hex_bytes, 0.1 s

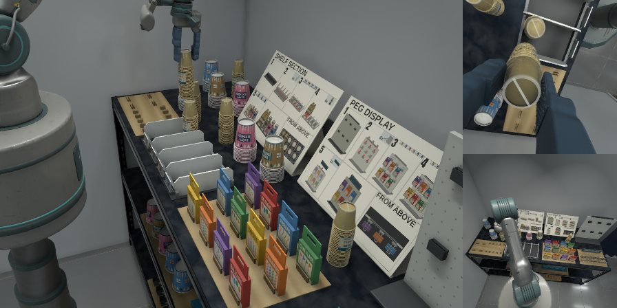R -160 456 1384, -9 100 -4, -92 -10 -38, 42. Base. Camera 746, 1 51 86, 100 -2 0

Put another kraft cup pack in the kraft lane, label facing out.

80580F8618017FA7E68F3800800800
